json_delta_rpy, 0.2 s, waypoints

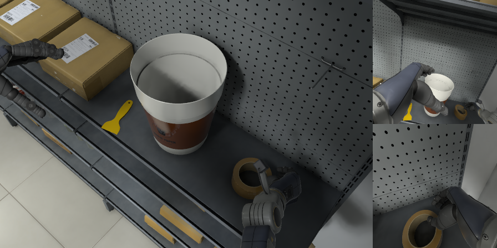R 733 -173 73, 41 56 -72, 81 -59 0, 31, tips 15 23 124, 21 69 126, 4 70 125, -12 69 122, -28 71 109. L 413 190 466, 56 -64 -52, -83 -43 -36, 96, tips 15 12 123, 21 -106 124, 4 -106 125, -13 -107 122, -28 -104 102. Camera 229 -292 972, 44 37 -82, 64 -77 0

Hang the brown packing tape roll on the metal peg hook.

{"right": {"position": {"x": 9.8, "y": 12.3, "z": -29.9}, "rotation": {"roll": 0.0, "pitch": -0.1, "yaw": -0.1}, "grip": 0.23, "thumb": {"thumb_x": 0.0, "thumb_y": 4.6, "thumb_z": 0.3}, "index": {"index_x": 0.0, "index_y": -6.0, "index_z": 0.0}, "middle": {"middle_x": 0.0, "middle_y": -5.0, "middle_z": 0.0}, "ring": {"ring_x": 0.0, "ring_y": -6.0, "ring_z": 0.0}, "little": {"little_x": 0.0, "little_y": -5.0, "little_z": 0.0}}, "left": {"position": {"x": 0.5, "y": 0.4, "z": -0.2}}}
